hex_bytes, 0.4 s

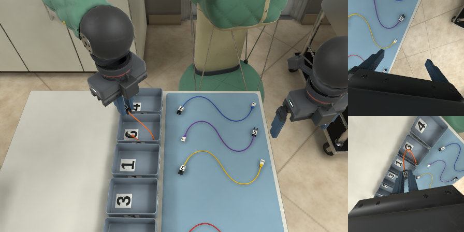R -116 527 390, 0 100 -1, 71 1 71, 11. L 281 563 355, 0 100 0, 98 0 19, 110. Camera 726, -1 82 57, 100 1 0

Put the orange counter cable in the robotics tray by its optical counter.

8B28399B17FB7FB66DFFF8017FE800800800801000
